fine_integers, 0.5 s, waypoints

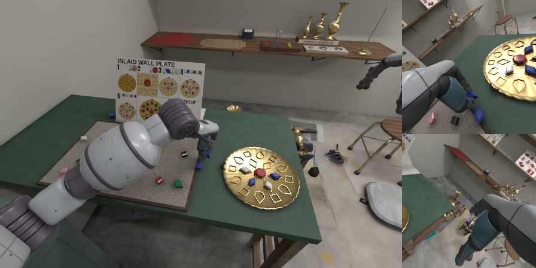R 643 -613 1141, 0 0 -100, 100 0 0, 119, tips 21 -13 152, 30 130 154, 6 130 155. L 675 -83 921, 2 -1 -100, -79 62 -3, 7, tips 22 -38 153, 24 -74 155, 9 -56 79. Base. Camera 206 -9 1434, 74 -8 -67, -11 -99 0
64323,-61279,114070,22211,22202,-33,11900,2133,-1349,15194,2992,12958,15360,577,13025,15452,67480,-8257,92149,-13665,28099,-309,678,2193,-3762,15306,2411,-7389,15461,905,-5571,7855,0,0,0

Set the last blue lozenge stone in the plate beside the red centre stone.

64285,-61246,114007,22215,22209,-6,11900,2126,-1344,15195,2996,12954,15362,572,13022,15453,65287,-20751,91982,-12302,28734,-380,0,2409,-4966,15002,2570,-6329,15123,906,-5572,7843,-3,-36,4
